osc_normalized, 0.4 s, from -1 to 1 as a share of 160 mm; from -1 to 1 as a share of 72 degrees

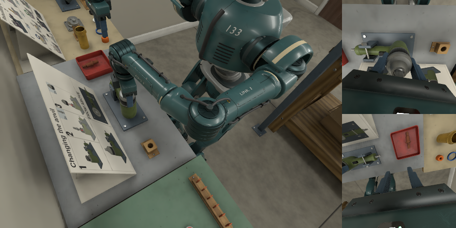R 396 -315 221, 0 0 -100, 0 -100 0, 45. L 426 -50 120, -1 0 -100, 22 97 0, 57. Base. Camera 602 387 737, -37 -40 -83, -83 54 11

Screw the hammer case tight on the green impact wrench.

[0.000, 0.000, 0.000, 0.000, 0.000, 0.000, 0.18, -0.001, 0.004, -0.001, -0.002, -0.002, -0.339, 0.14, 0.000, 0.000, 0.000]
